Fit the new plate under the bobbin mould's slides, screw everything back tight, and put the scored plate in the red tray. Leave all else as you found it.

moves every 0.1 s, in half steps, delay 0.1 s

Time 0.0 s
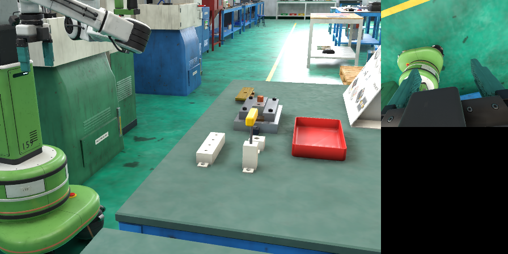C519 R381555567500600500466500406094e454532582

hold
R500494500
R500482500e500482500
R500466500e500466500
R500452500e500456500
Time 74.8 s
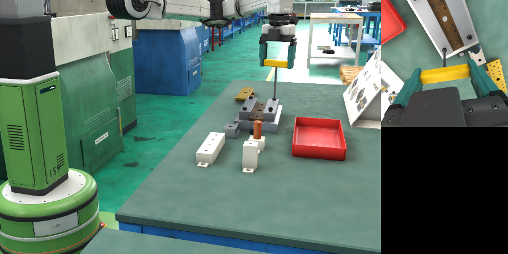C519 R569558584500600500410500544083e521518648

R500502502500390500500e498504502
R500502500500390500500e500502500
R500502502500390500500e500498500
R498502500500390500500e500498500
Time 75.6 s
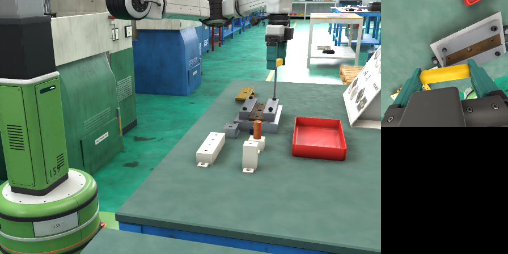C519 R569558584500600500461500408083e521517649

R498502500500392500500
R498502500500392500500e500498500
R498502500500390502500e502494498
R498502500500390502500
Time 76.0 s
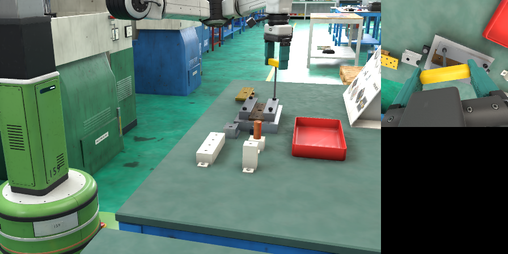C519 R568558584501600500531500405083e521517649

R498502500500390500500e500510498
R498502500500392500500e502494498
R500502500500392502500
R500502498500390502500e502502498
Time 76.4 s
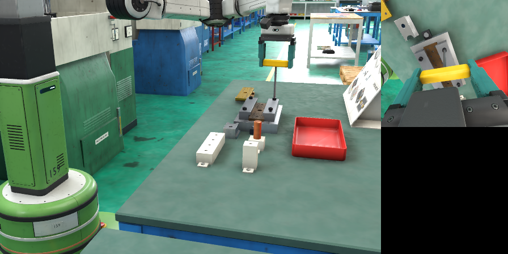C519 R568558584501600500591499458083e521517649

R498502498500390500500e500500500
R498500498500400500500e498496504
R500492500500450500500e500502500
R500482500500508502500
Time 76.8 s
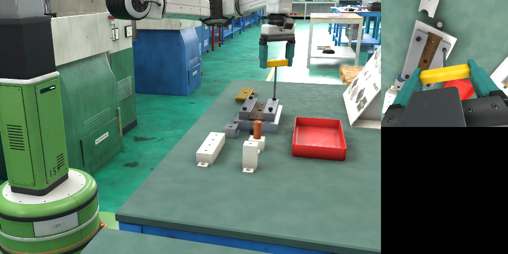C519 R568558583500600500592500539083e521517649

R498482500500560500500
R498492500500592500500e498506502
R500498500500604500500e498506502
R500500500500606500500
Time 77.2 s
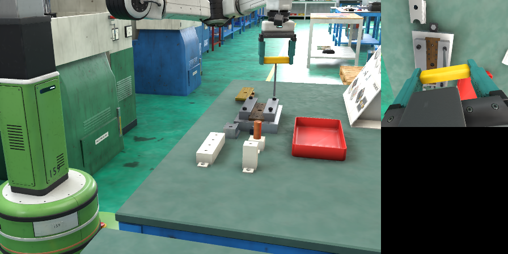C519 R568555583500600500600500492083e522517648

R500500502500608500500
R500500502500608500500
R500498502500608500500
R500498500500608500500
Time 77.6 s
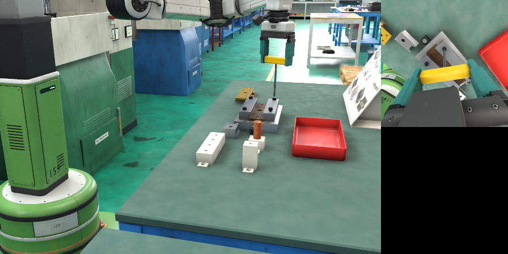C519 R568556584500600500563500422083e521517649

R500498500502608500500
R500500500502608500500
R500500500500608500500
R500500500500606500500
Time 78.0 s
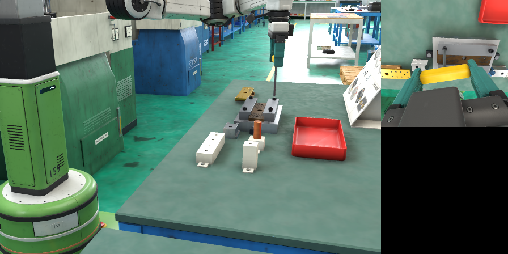C519 R568556584500600500487500401083e521517649

R500498500500606500500e502506496
R502498500500608500500
R502500500500608500500
R500500500500608500500
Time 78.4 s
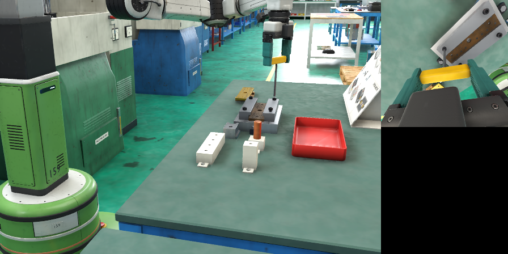C519 R569556584500600500420500440083e522517648

R500498500500608500500
R500498500500608500500
R500498498500608500500
R500500498500608498500
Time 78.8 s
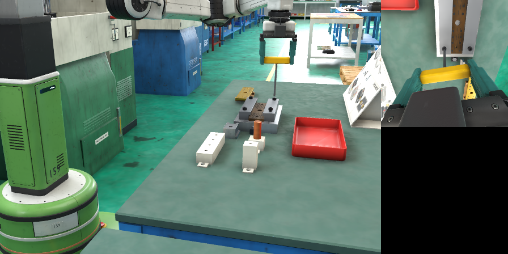C519 R569556584500600500401500516083e522517648

R500500498500608498500
R500498500500608500500
R500498498500608500500
R498500498500608500500e502508496
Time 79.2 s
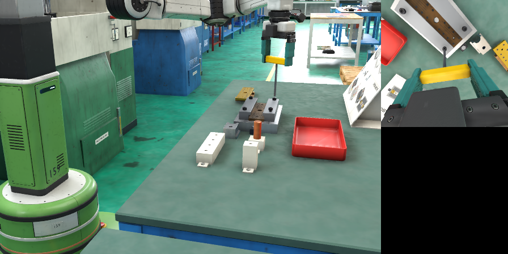C519 R569555584500600500444500583083e522516648

R498500500500608500500
R498498500500600500500
R498498500500562500500
R500500500500522500500
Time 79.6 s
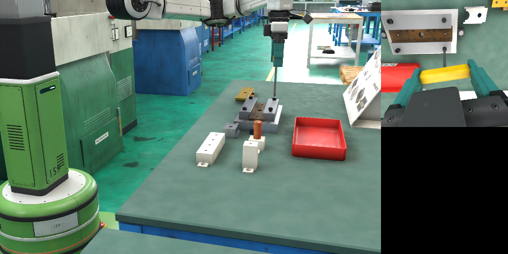C519 R569555583500600500515500599083e522517648

R500498500500504500500
R500498500
hold
R500504500
R500508500
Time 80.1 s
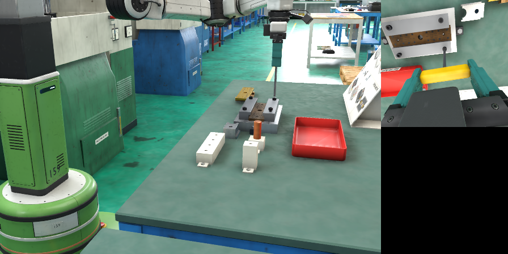C519 R569555583500600500519500598083e522517648

R500512500500494500500
R500512500500480500500e500498500
R500508500500444500500e498490504
R500502500500410500500e498494504
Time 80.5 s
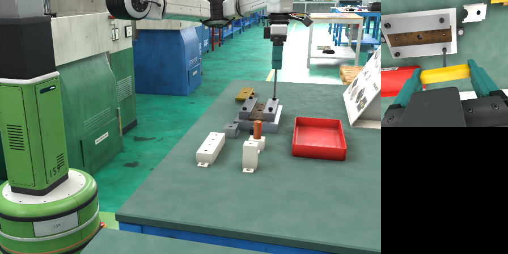C519 R569558583500600500515500599083e522518648

R500502500500394500500
R500502500500392500500e500502500
R500502500500392500500
R500502500500390500500e498502502
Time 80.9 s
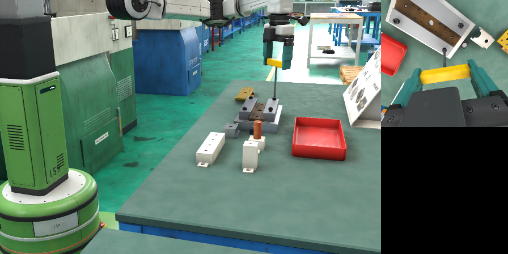C519 R569558583500600500451500587083e522517649

R500502500500390500500
R500502500500392500500e498494504
R500502500500392500500
R500502502500390500500
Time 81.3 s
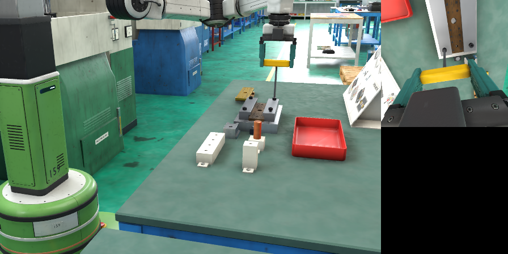C519 R569558584500600500401500515083e521517649

R500502500500390500500e500508498
R498502500500390500500e500494500
R498502500500392500500
R498502500500392500500e498504502
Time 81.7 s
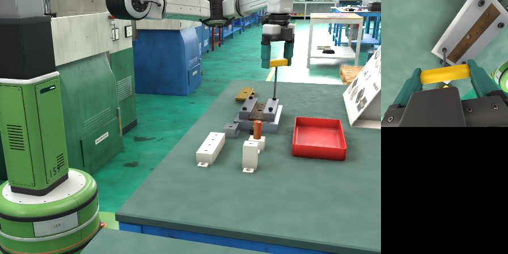C519 R569558584500600500422500438083e521517649

R498502500500390500500e500500500
R498502500500390500500e500498500
R500502500500392500500
R500502500500392500500e502506496
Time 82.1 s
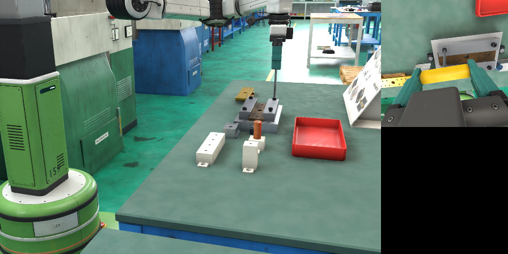C519 R569558584500600500492500400083e521517649

R498502500500390500500e498494504
R498502500500390500500
R500502500500392500500e500502500
R500502498500392500500
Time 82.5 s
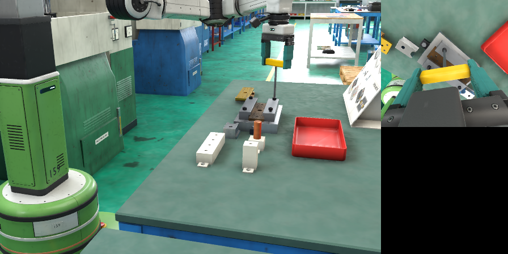C519 R568558584500600500567500426083e521517649

R500502498500390500500e500498500
R500502498500390500500
R500502500500392500500e500502500
R500500500500402500500
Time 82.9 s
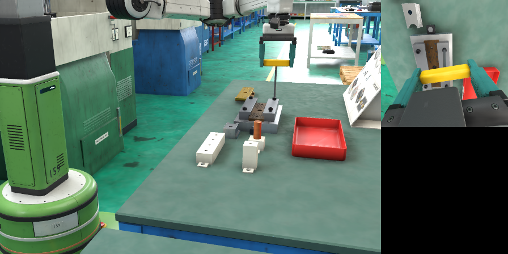C519 R569558584500600500600500498083e521517649

R500490500500450500500
R498482500500506500500
R498484500500558500500
R500494500500592500500
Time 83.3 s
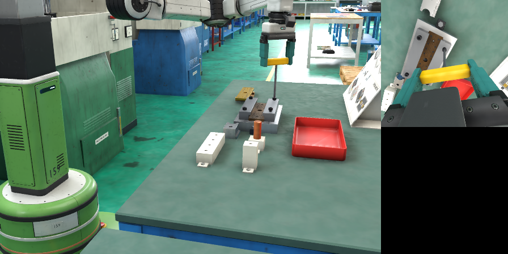C519 R569556583500600500594500535083e522517648

R500498500500606500500
R498498500500608500500
R498498500500608500500
R500498502500606500500
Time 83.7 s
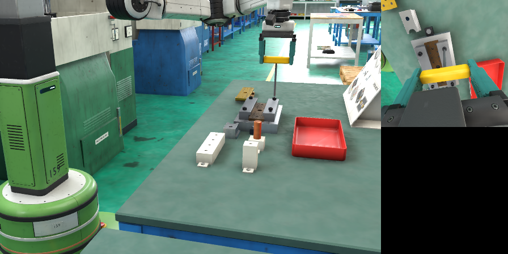C519 R568555584500600500593500463083e522516648

R500500502500606500500
R500500500500608500500
R500500500500608500500
R500498500500608500500
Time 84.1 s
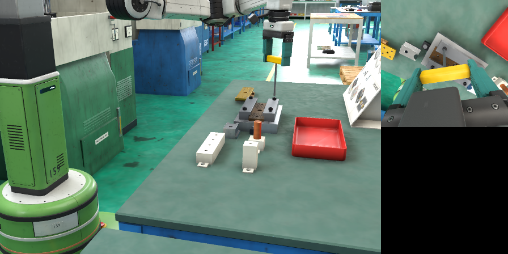C519 R568555584500600500538500407083e521516649

R500498500500608500500
R502498500500608500500e502508496
R502500500500608500500
R500500500500608500500
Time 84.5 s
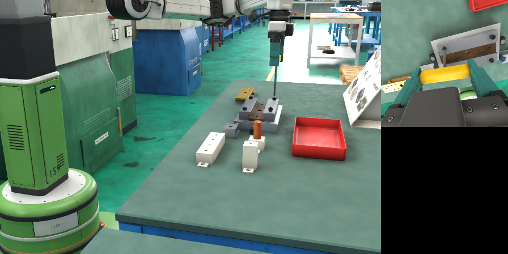C519 R569555584500600500459500409083e522517648

R500498500502608500500
R500498500500608500500
R500500500500608500500
R500500500500608498500
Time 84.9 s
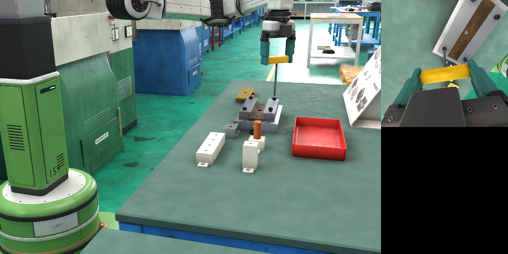C519 R569555584500600500406500467083e522517648

R500498498500608498500
R500498498500606500500
R500500498500608500500
R500500500500608500500
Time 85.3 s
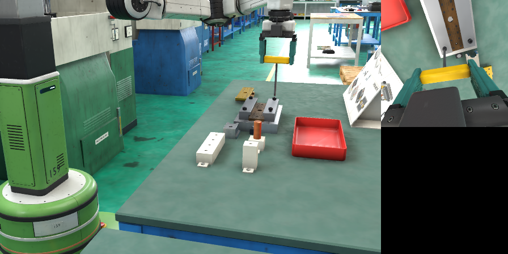C519 R569555584500600500407500536083e522516648

R498498500500608500500e500510498
R498498500500608500500
R500500498500608500500
R500498500500600500500
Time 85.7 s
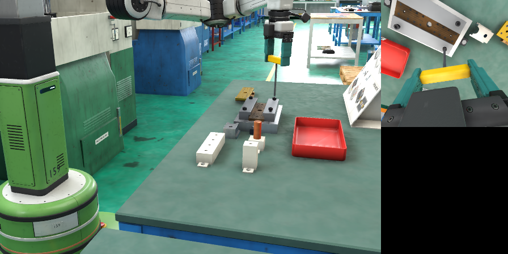C519 R569555583500600500471500596083e522518648

R498498500500562500500
R498498500500522500500
R500500500500504500500
hold
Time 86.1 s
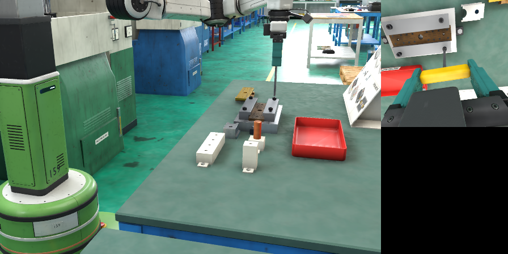C519 R569555583500600500518500598083e522517648

hold
R500504500
R500508500e500498500
R500512500500494500500e498500502
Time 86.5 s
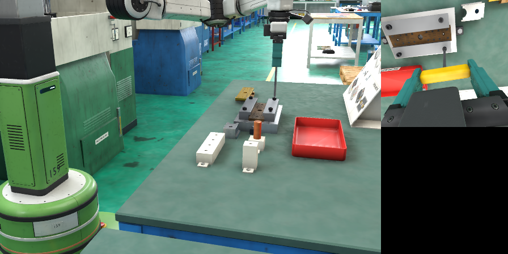C519 R569556583500600500518500598083e522517648

R500510502500480500500e498502502
R500508500500444500500e498494504
R500502500500410498500e498492504
R500502500500394498500
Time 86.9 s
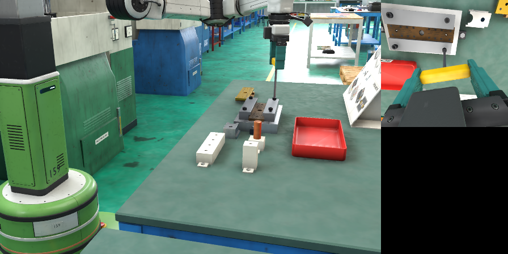C519 R569558584500600500498500600083e522517649

R500502500500392500500
R500502500500392500500e500500500
R500502500500392500500
R500502500500390500500e500500500
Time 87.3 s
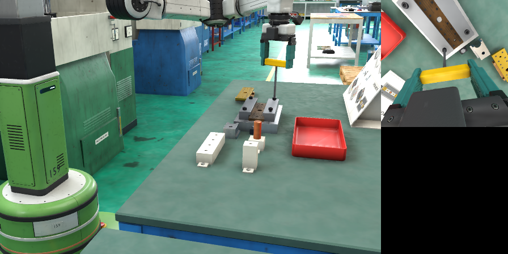C519 R569558584500600500421500561083e521517649

R500502500500390500500
R500502500500392500500e500498500
R500502500500392500500e498494504
R500502500500390500500
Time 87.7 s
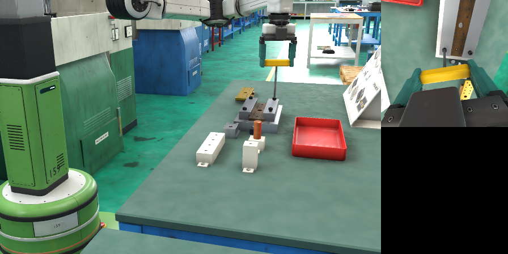C519 R569558584500600500400500494083e521517649

R500502500500390500500e498504502
R500502500500392500500e500498500
R498502500500392500500
R498502500500390500500e500508498
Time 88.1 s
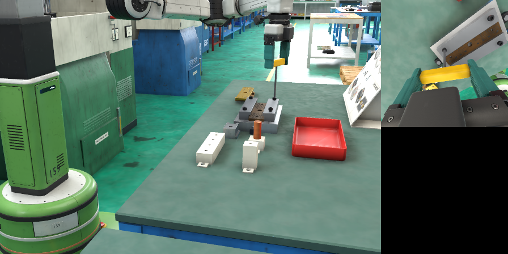C519 R569557584500600500444500417083e521517649

R500502500500390500500e500500500
R500502500500392500500e500490502
R500502500500392500500
R498502500500390500500
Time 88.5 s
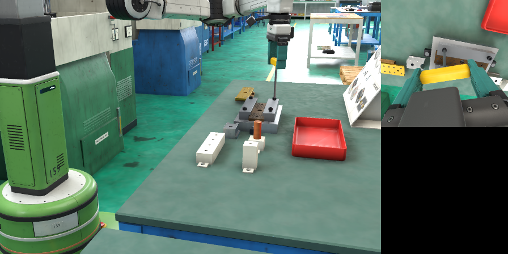C519 R569557584500600500512500401083e521517649

R498502498500390500500e500498500
R500502498500392500500
R500502500500392500500e500500500
R500502500500390500500
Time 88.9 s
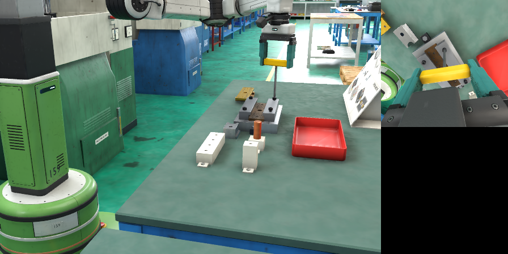C519 R569557584500600500586500449083e521517649

R500502500500390498500e500498500
R500502498500392500500
R500500500500400500500e500500500
R500492500500450500500
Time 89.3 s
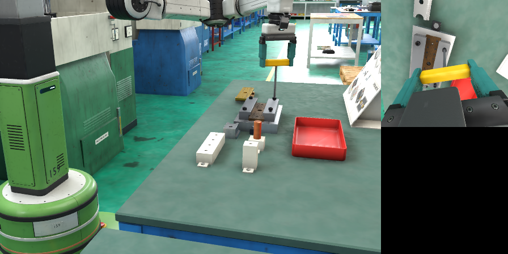C519 R569557584500600500596500527083e521517649

R500482500500508498500e500500500
R500482500500558498500
R498494500500592500500
R498498500502606500500
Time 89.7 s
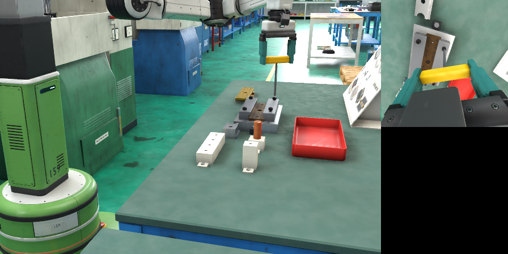C519 R569555584500600500598500522083e522517648

R500498500502606500500
R500498500500606500500
R500500500500608502500
R500498500500608500500
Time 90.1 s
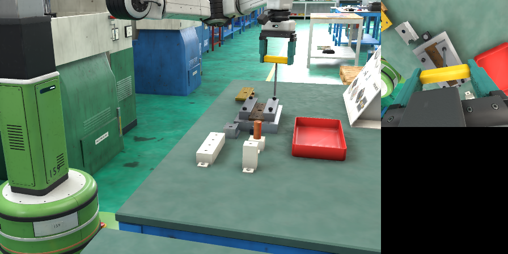C519 R569555584500600500584500446083e522517648

R500498500500608500500
R500498502500608500500
R500500500500608500500
R500500500500608500500e502506496
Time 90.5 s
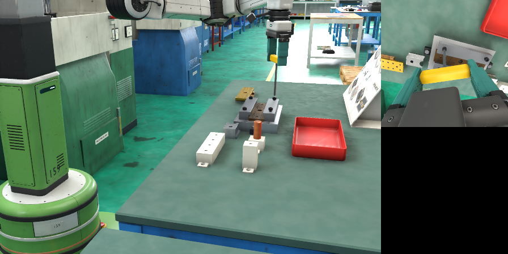C519 R569555584500600500509500400083e522516649

R500500500500608500500
R500500500500608500500
R500498500500608500500
R500498500500606500500
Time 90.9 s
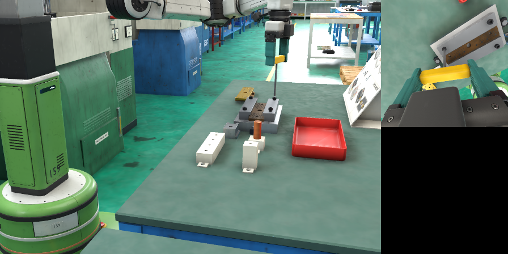C519 R569555584500600500434500425083e522517648

R500498500500606498500
R500500500500608498500
R500500500500608500500
R500498498500608500500
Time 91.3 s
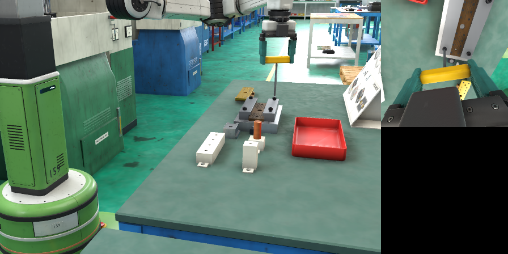C519 R569555584500600500400500495083e522517648

R500498498500608500500
R500498500500608500500
R500500500500608500500e502508496
R498500500500608498500
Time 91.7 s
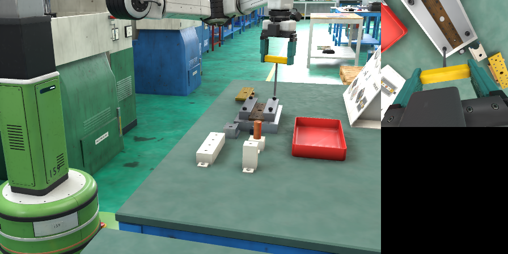C519 R569555584500600500421500561083e522516648

R498500500500608498500
R500498500500608500500
R500498498500600500500
R500498500500562500500
